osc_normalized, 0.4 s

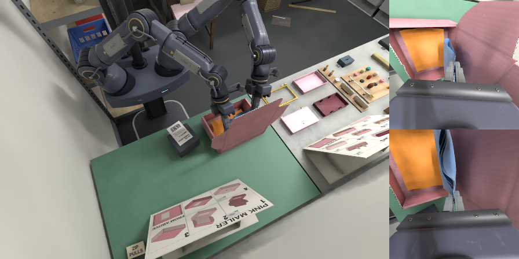R 539 222 1001, 46 3 -89, 89 1 46, 3. L 529 365 1014, 45 -23 -86, 89 1 46, 3. Base. Camera 855 -50 1754, -42 17 -89, 42 90 -3

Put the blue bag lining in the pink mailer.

[0.013, 0.019, -0.029, 0.000, 0.000, 0.000, 0.95, 0.014, 0.024, -0.025, 0.000, 0.000, 0.000, 0.94, 0.000, 0.000, 0.000]
